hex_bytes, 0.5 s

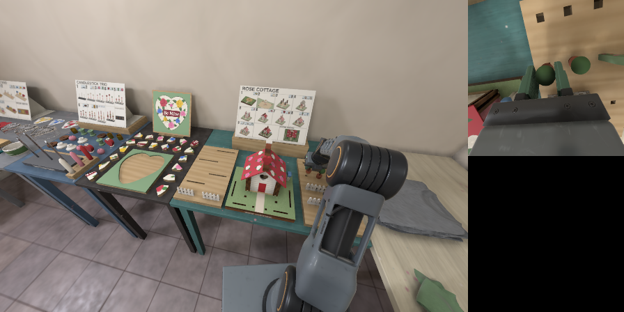R 386 552 553, 10 90 43, 97 0 -23, 30. Base. Camera 630, 0 66 75, 100 0 0

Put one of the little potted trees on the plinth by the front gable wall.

8C87F4652800800800C81800800800
